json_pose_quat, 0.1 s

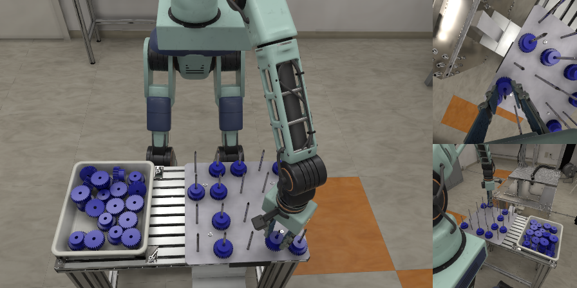R 587 196 75, -4 2 -100, -70 -71 1, 33. Base. Camera 958 -6 871, -64 6 -76, 5 100 4
{"arm": {"position": [0.587, 0.196, 0.075], "rotation": [0.002, -0.925, 0.379, 0.020], "gripper": 0.033}, "base": [0.000, 0.000, 0.000]}

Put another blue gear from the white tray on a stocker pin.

{"arm": {"position": [0.587, 0.195, 0.048], "rotation": [0.004, -0.925, 0.379, 0.017], "gripper": 0.024}}
